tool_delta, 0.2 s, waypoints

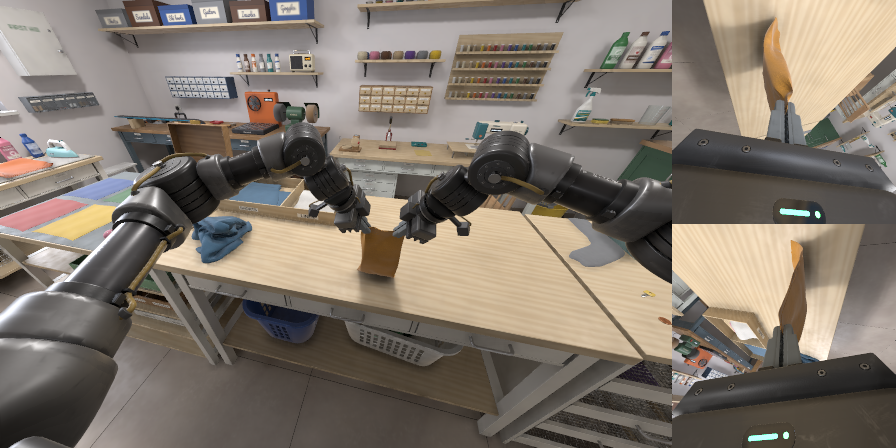R 167 358 480, -31 82 49, -20 44 -87, 2. L 83 359 499, 49 82 30, 20 -44 88, 2. Base. Camera 1451, 0 57 82, 100 0 0

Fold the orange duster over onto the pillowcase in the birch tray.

R493473476492500504498 L487528478509501496499 B500500500
